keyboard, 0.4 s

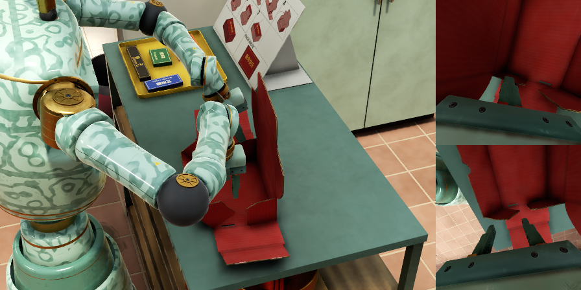R -14 1105 1201, 1 100 1, 98 -1 17, 57. L 39 1141 1457, 43 89 -12, -90 42 -14, 0. Base. Camera 1228, -1 63 78, 100 2 0

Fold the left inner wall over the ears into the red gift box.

R> d6 f22 w5 L> f3
